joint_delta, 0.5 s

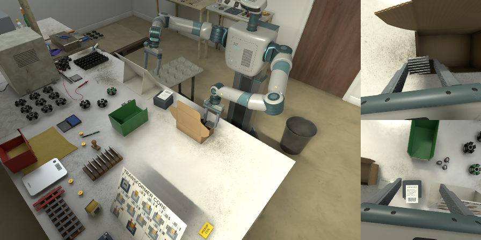R joints 106 75 -93 115 -92 87 -139, 555 -457 1109, 27 0 -96, -2 -100 0, 110. L joints 84 24 -101 116 69 -82 98, 535 58 899, 17 1 -99, 7 -100 0, 72. Torso joints 751. Base. Camera 1480 620 2015, -53 -47 -71, -65 76 -1

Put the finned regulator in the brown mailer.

R500499500501500500502500 L495432507462501500477487 B500500500
